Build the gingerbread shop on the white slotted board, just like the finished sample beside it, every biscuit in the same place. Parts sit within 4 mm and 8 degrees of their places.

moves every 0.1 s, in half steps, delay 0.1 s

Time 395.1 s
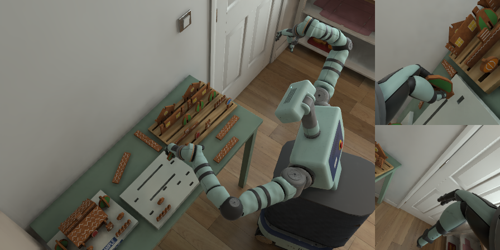C557 R604839588500600500440500580081t513490603i518589604m503590605e675841586 L466891464476597504575521438004t512470605i518455606m504453605e529849383

L501514498
hold
L503496499
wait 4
L502496501
hold
hold
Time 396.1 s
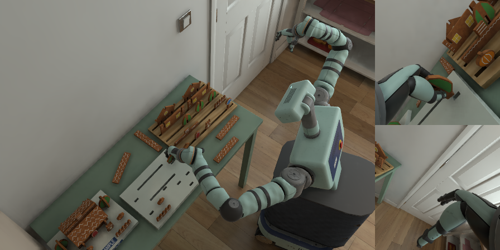C557 R604839588500600500440500580081t513490603i518589604m503590605e675841586 L465894464476597504575521437004t512470605i518455606m504453605e529851382

L503498499
hold
L501496498505496498500
L500496500513490498500
L500498500513490498500
L504502497t503490497
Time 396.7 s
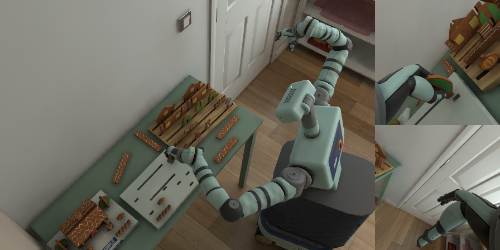C557 R604839588500600500440500580081t513490603i518589604m503590605e675841586 L465894464477597508578523442004t512470605i518455606m504453605e529851382

L508504497
L512504499
L512504499
L510502498
L509502500
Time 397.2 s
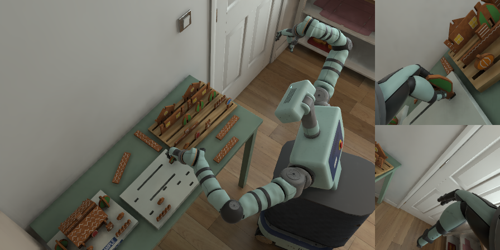C557 R604839588500600500440500580081t513490603i518589604m503590605e675841586 L467896464477597509579524443004t513470605i518455606m504453605e530852381

L507502499
L503500499500500496500
L496500500498500487500
L490500502496500482500
L487500500496500478500
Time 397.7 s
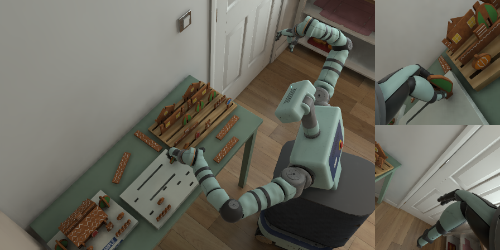C557 R604839588500600500440500580081t513490603i518589604m503590605e675841586 L467897465485599508581516443004t513470605i518455606m504453605e529851383

L487500500496502473500e484494535
L491500500496502478500
L497504501498500490500
L502506501
L503506499
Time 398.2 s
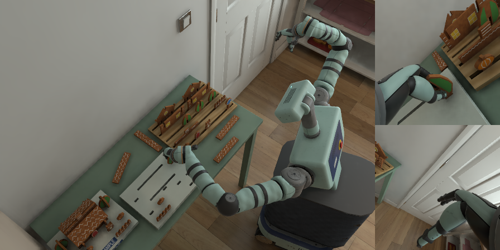C557 R604839588500600500440500580081t513490603i518589604m503590605e675841586 L465899465501600505581502442004t513470605i518455606m504453605e526851388

L501504498
hold
hold
L503500499t501492497i500505498m500502499
Lt500497500i500502500m500501500
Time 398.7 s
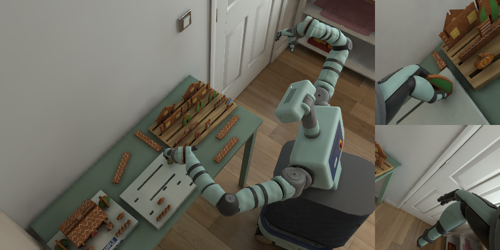C557 R604839588500600500440500580081t513490603i518589604m503590605e675841586 L465900465500600505581503442004t513470605i518455606m504453605e526851388

Lt500501500i500499500m500499500
Lt500501500i500499500m500499500
Lt501502500i500496500m500498500
Lt501502500i500496500m500497500
Lt501505499i500491499m500494500
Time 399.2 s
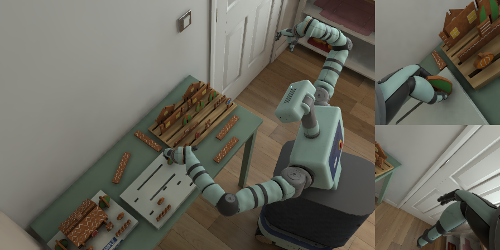C557 R604839588500600500440500580081t513490603i518589604m503590605e675841586 L465900465501600505581503442008t513473605i518454606m504452605e526851388

Lt500506499i500487499m500493500
Lt499504499i500492498
Lt499501500i500495499
L501494498
L501482498
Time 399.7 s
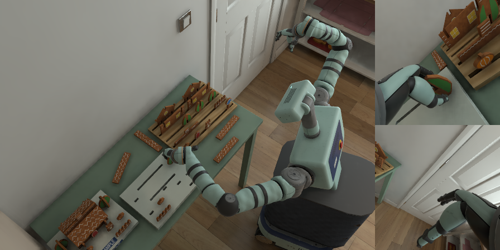C557 R604839588500600500440500580081t513490603i518589604m503590605e675841586 L465900465500600505581503442021t513478604i518444605m504444605e526851388

L503464499t500499500
L504440500
L508420506
L524412524500502500500
L540420544498506499500
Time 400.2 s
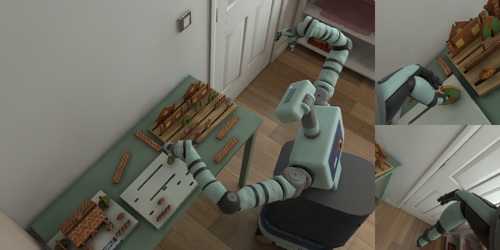C557 R604839588500600500440500580081t513490603i518589604m503590605e675841586 L467883467500600506581503442020t513477604i518444605m504444605e527846389

L555446560497506501500e496468538
L566472573497506501500
L570486577496508500500
L570496577496508500500
L569510576497508501500
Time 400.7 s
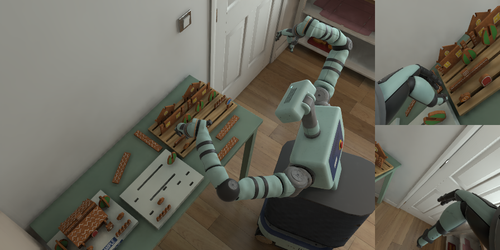C557 R604839588500600500440500580081t513490603i518589604m503590605e675841586 L485876487500600502577501436020t513477604i518444605m504444605e526839401

L565524570497508501500
L549548553
L533564533500502500500e489518530
L518556514
L508536502
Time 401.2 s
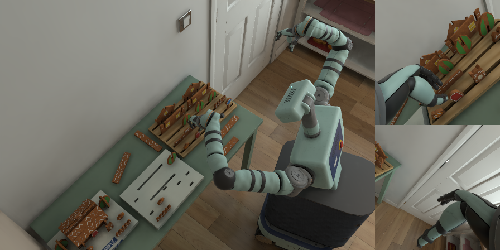C557 R604839589500600500440500580081t513490603i518589604m503590605e675841586 L496889500500600500575500433020t513477604i518444605m504444605e523841410

L503516499
hold
hold
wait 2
L500498496
hold
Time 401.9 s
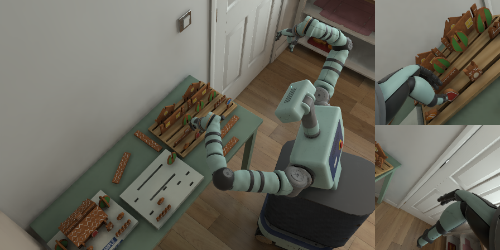C557 R604839588500600500440500580081t513490603i518589604m503590605e675841586 L496892501500600500574500433020t513477604i518444605m504444605e523842410

L502496496500502500500
L502496496
hold
hold
L501504498
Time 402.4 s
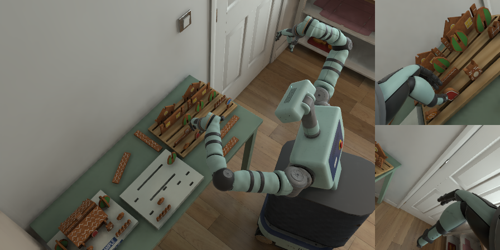C557 R604839588500600500440500580081t513490603i518589604m503590605e675841586 L496892500500600500574500433020t513477604i518444605m504444605e523842410

L503514499
L503524499
L502532496
L502526496
L501518498
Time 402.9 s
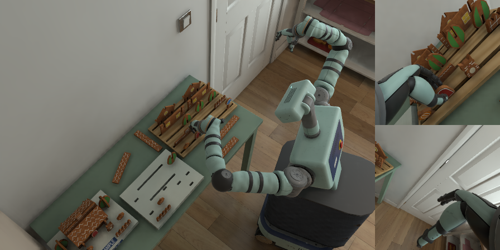C557 R604839588500600500440500580081t513490603i518589604m503590605e675841586 L496899500500600500574500433020t513477604i518444605m504444605e522845410

hold
hold
hold
Lt500495500i500504500m500505500
hold
Li500504500m500505500
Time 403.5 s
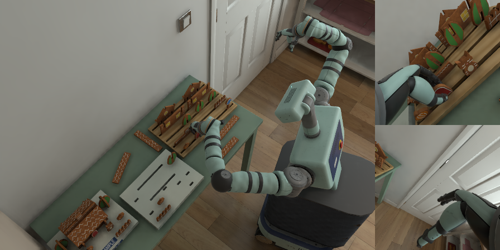C557 R604839588500600500440500580081t513490603i518589604m503590605e675841586 L496900500500600500574500433016t513475604i518446605m504446605e522846410

Lt500496500i500505500m500505500
Lt500496500m500505500
Lt500496500i500505500m500505500
Lt500495500i500505500m500505500
Lt500500499i500505500m500500499
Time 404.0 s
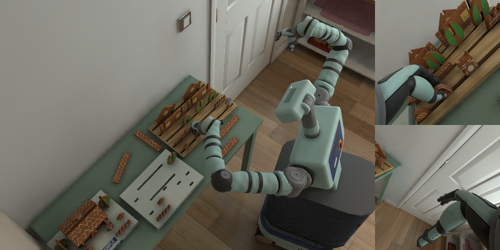C557 R604839588500600500440500580081t513490603i518589604m503590605e675841586 L496900500500600500574500433006t513470605i518452606m504453606e522846410

L502494496t500496499i500502499m500502499
L502488496t501491497i500503498m500503498
L501478498t501489497i500503498
L501470498i499504498
L501458494i499505498m500504498
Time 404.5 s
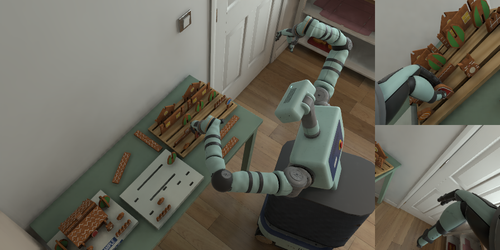C557 R604839588500600500440500580081t513490603i518589604m503590605e675841586 L496897500500600500574500433004t513469605i518452605m504453605e522845410

L497438485
L483436464501498503500
L465458432502498505500
L455480409503498508500e515504427
L450488402502498510500e519508424
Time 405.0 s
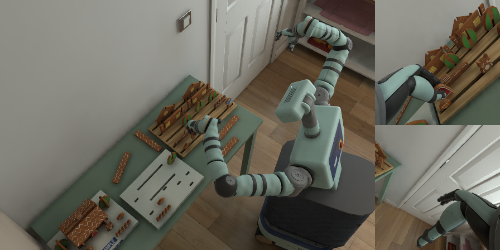C557 R604839588500600500440500580081t513490603i518589604m503590605e675841586 L489884487496600501575504434004t513469605i517452605m504453605e526841397

L450492404502498510500e522512428
L450494404502496510500e522516435
L451492403502496510500e527510440
L451492403500498509500
L450492404500498509500
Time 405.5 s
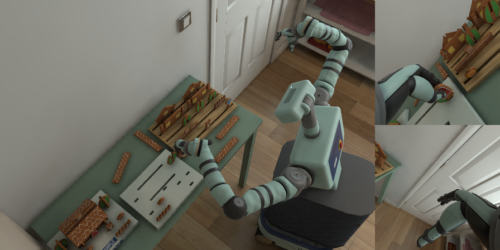C557 R604839588500600500440500580081t513490603i518589604m503590605e675841586 L474883460486599503575512435004t513469605i517452605m504453605e534844378

L450494404502498510500
L450494404502498510500
L450494404502496510500
L459512418501496507500
L472542441502498505500
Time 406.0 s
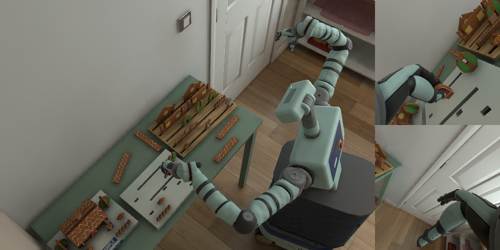C557 R604839588500600500440500580081t513490603i518589604m503590605e675841586 L462882437479598504576519437004t513469605i517452605m504453605e540846369

L483552464500500504500
L494544486
L501526498
L504508502
hold
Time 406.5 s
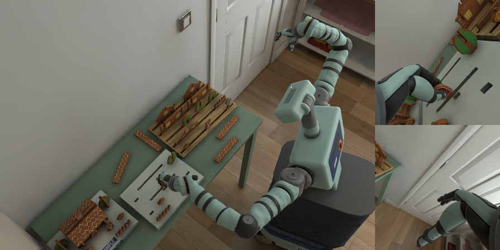C557 R604839588500600500440500580081t513490603i518589604m503590605e675841586 L458894430477597504575521438004t513469605i517452605m504453605e542850366

hold
hold
hold
L502496501
L503496504t499491497m500503499
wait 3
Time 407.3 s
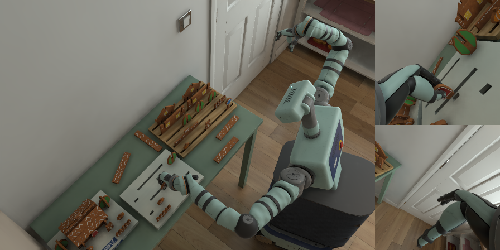C557 R604839588500600500440500580081t513490603i518589604m503590605e675841586 L458894431477597504575521437004t512469604i517453605m503453606e541850366

L504498500499502502500
L507500499497508505500
L510502498497510505500
L510502498
L510502498
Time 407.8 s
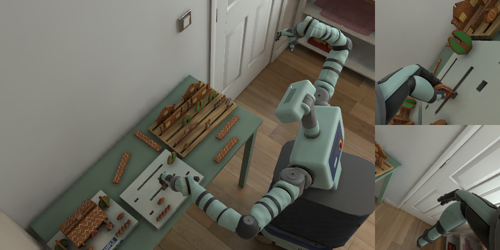C557 R604839588500600500440500580081t513490603i518589604m503590605e675841586 L460895431474597504571522433004t512469604i517453605m503453606e543850365

L511502501
L509502500
L507500499
L503500499498500495500
L496500500498502487500
